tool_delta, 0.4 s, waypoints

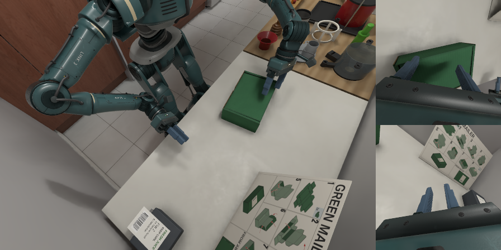R -66 610 283, 70 25 -67, -31 -74 -60, 28. L 288 590 483, -15 92 -35, -74 -34 -58, 86. Base. Camera 710, -7 87 49, 100 8 0

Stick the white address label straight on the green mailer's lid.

R373597522487499454500 L492530472542497467500 B500500500
